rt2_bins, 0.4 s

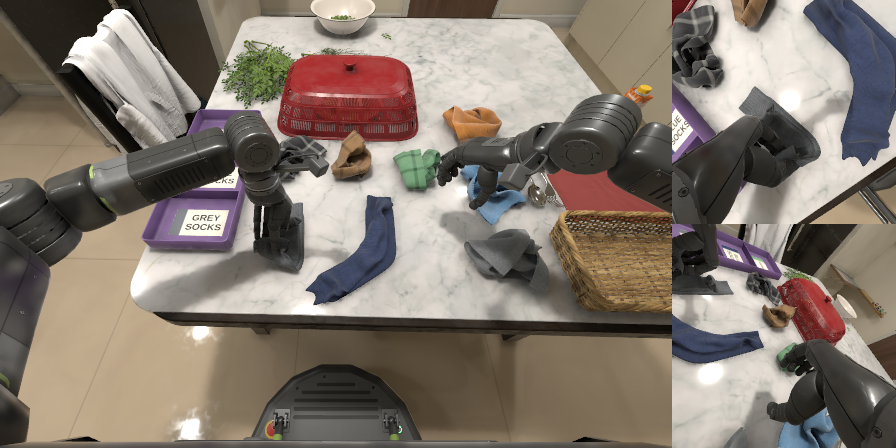R 464 -232 132, 0 0 -100, 82 57 0, 57, tips 15 11 124, 21 82 125, 4 83 125, -13 83 122, -27 85 109. L 396 117 45, -67 9 -74, -73 11 68, 2, tips 15 -39 123, 16 -57 126, 3 -55 124, -13 -50 122, -28 -51 109. Base. Head 0 52. Camera 107 -1 561, 55 0 -84, 0 -100 0

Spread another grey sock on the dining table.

0 128 128 128 128 128 128 106 128 128 128 128 128 128 128 128 128 128 128 128 128 128 128 138 126 126 130 139 145 255 128 128 128 128 128 128 128 128 128 128 128 128 128 128 128 128 128 128 128 128
